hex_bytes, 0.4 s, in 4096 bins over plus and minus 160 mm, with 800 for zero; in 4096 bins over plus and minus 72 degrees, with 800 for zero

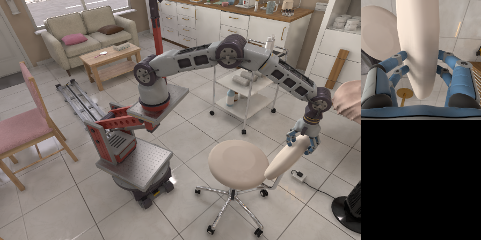R 495 738 674, 0 100 1, 69 0 -72, 54, tips 18 -35 146, 18 36 147, -18 36 147, -18 -35 147. Base. Camera 1594, -4 63 77, 100 7 0

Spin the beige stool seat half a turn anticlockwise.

C347578067FC7FA61EAFE800800800800800800800800800800800800800800800
